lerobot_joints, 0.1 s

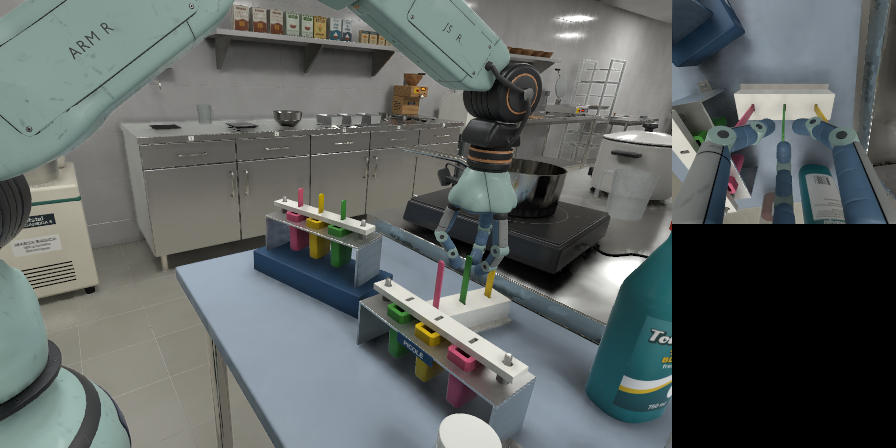R joints 36 38 76 5 60 27, 471 -350 117, 0 -1 -100, 42 -91 1, 24, tips 0 -20 146, 17 10 146, -17 10 146. Torso joints 272. Base. Camera -105 -438 380, 80 47 -36, 52 -85 4
{"j1.pos": 36.1, "j2.pos": 37.8, "j3.pos": 75.7, "j4.pos": 5.2, "j5.pos": 59.8, "j6.pos": 26.7, "grip.pos": 17, "thumb_x.pos": 0.0, "thumb_y.pos": -20.2, "thumb_z.pos": 146.3, "index_x.pos": 17.1, "index_y.pos": 9.9, "index_z.pos": 146.2, "middle_x.pos": -17.2, "middle_y.pos": 9.8, "middle_z.pos": 146.5, "t1.pos": 272.3, "forward.pos": 0.0, "left.pos": 0.0, "turn_left.pos": 0.0}

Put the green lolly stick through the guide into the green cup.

{"j1.pos": 36.1, "j2.pos": 37.7, "j3.pos": 75.8, "j4.pos": 5.2, "j5.pos": 59.8, "j6.pos": 26.6, "grip.pos": 13, "thumb_x.pos": 0.0, "thumb_y.pos": -16.2, "thumb_z.pos": 146.2, "index_x.pos": 13.1, "index_y.pos": 7.9, "index_z.pos": 146.2, "middle_x.pos": -13.2, "middle_y.pos": 7.8, "middle_z.pos": 146.5, "t1.pos": 272.3, "forward.pos": 0.0, "left.pos": 0.0, "turn_left.pos": 0.0}
